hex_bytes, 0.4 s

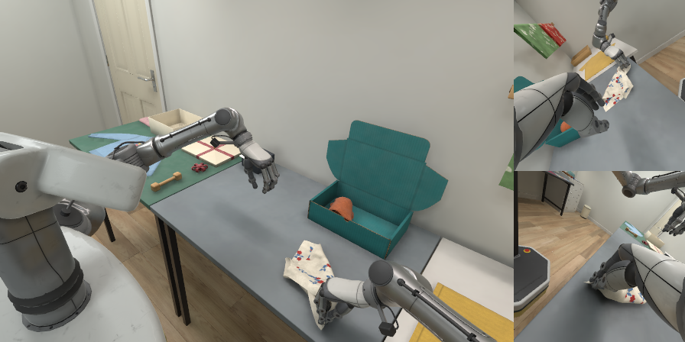R 179 697 452, -20 98 2, -82 -18 55, 0, tips 18 48 135, 27 55 136, 7 55 137, -12 47 129. L 16 532 797, 12 99 -9, -77 15 62, 30, tips 15 -28 134, 24 -73 135, 7 -74 135, -12 -74 132. Base. Camera 724, 0 51 86, 100 -1 0

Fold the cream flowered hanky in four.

7EC80180A800800800FFF80080080080080080080080080080080080080B807800800800800B86800800800800800800800800800800800800800800800
